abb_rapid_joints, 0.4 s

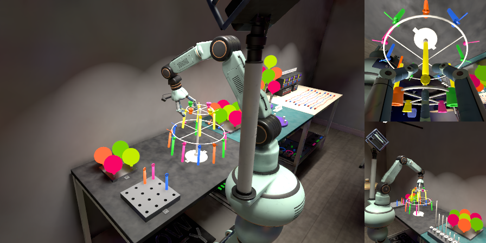R joints -5 25 91 -14 76 85, 457 -23 1073, -27 -25 -93, 29 -94 18, 54, tips 0 -25 147, 21 12 147, -49 28 147. Torso joints 305. Base. Camera -385 866 1579, 63 -65 -42, -70 -71 4
MoveAbsJ [-4.5,25.3,90.6,-14.3,76.0,85.0], vmax, fine, tool0;
g_MoveTo 53.9;
Set_thumb [0.0,-24.5,146.7];
Set_index [20.8,11.8,146.9];
Set_middle [-48.8,28.2,146.6];
Set_torso [305.4];
Set_base [0.0,0.0,0.0];

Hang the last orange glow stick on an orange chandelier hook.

MoveAbsJ [-5.2,22.2,87.2,-13.8,82.4,84.1], vmax, fine, tool0;
Set_thumb [0.0,-24.8,147.0];
Set_index [21.1,11.9,146.9];
Set_middle [-48.5,28.0,146.7];
Set_base [-0.1,0.0,0.0];
